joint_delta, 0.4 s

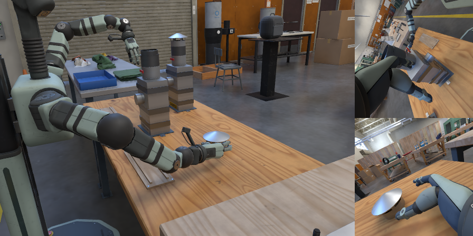R joints 98 64 39 94 -32 11 -7, 617 -304 63, 56 79 -26, 82 -57 2, 81, tips 13 -10 103, 20 88 105, 5 89 105, -8 34 56. L joints 160 37 26 81 27 -77 -107, 474 250 327, 11 -1 -99, -1 100 -1, 81, tips 12 10 103, 20 -87 105, 5 -89 106, -9 -34 55. Torso joints 573. Base. Camera 114 -1109 521, 37 86 -34, 91 -41 -4

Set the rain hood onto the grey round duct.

R425408543441494553532500t500500500i500500500m500500500r500500500 L501501500502501501500500t500499500i500499500m500500500r500500499 B500500500
